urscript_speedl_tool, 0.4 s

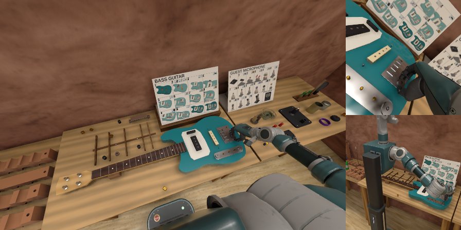R 370 697 357, 0 100 0, -43 0 90, 16, tips 17 33 124, 24 66 125, 6 62 125, -10 40 59, -21 39 54. Base. Head -17 53. Camera 770, 0 80 60, 100 0 0

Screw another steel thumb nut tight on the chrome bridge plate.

speedl(in_tool([0.005, -0.001, 0.000, 0.00, 0.03, 1.31]), a=5)
rq_move(253)
set_thumb([-0.004, -0.014, 0.005])
set_index([0.001, 0.003, 0.002])
set_middle([0.000, 0.009, 0.004])
set_ring([-0.002, 0.004, -0.005])
set_little([-0.003, 0.003, -0.007])
set_base([0.000, 0.000, 0.000])
set_head([0.00, 0.00])
